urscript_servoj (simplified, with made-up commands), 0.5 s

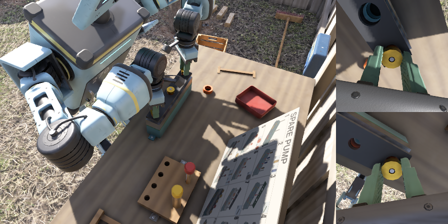R joints 129 30 -82 120 -77 97 -137, 396 -90 127, 0 0 -100, 74 -68 0, 27. L joints 153 40 -107 128 -67 79 134, 376 148 128, 0 0 -100, -80 60 0, 27. Torso joints 370. Base. Camera 735 -527 784, -35 53 -77, 84 54 -1
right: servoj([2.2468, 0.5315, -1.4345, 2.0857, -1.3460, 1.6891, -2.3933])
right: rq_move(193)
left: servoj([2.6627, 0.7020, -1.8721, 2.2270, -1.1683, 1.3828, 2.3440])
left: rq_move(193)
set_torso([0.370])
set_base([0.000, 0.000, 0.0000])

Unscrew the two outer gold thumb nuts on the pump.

right: servoj([2.2115, 0.5251, -1.3904, 2.0833, -1.3582, 1.7263, -2.8074])
right: rq_move(255)
left: servoj([2.7003, 0.6910, -1.9108, 2.2262, -1.1541, 1.3620, 2.7619])
left: rq_move(255)
